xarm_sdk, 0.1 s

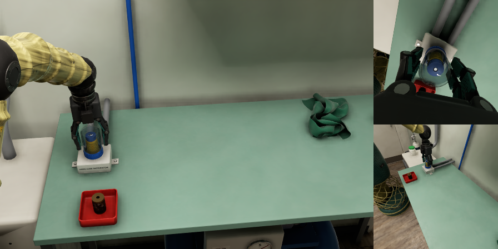R 700 -1 1000, 0 0 -100, 72 -69 0, 67. Camera -5 -762 1824, 68 41 -61, 52 -86 0
arm.set_servo_cartesian([700.2, -0.6, 1000.3, 179.9, -0.1, 46.3])
arm.set_gripper_position(508)

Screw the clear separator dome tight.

arm.set_servo_cartesian([700.1, -0.7, 1000.5, 180.0, 0.0, 46.5])
arm.set_gripper_position(532)
